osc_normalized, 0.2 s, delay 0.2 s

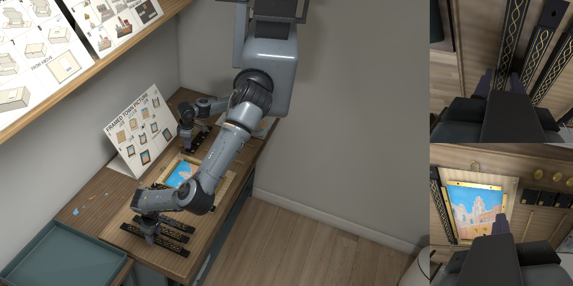R 327 -99 140, 0 0 -100, 0 -100 0, 0. L 381 358 31, 0 0 -100, -29 -96 0, 42. Base. Camera 29 1192 1370, 9 -73 -68, -99 -15 2

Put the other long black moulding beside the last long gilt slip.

[0.000, 0.000, 0.000, 0.000, 0.000, 0.000, 1.00, 0.000, 0.000, 0.000, 0.000, 0.000, 0.000, 1.00, 0.000, 0.000, 0.000]
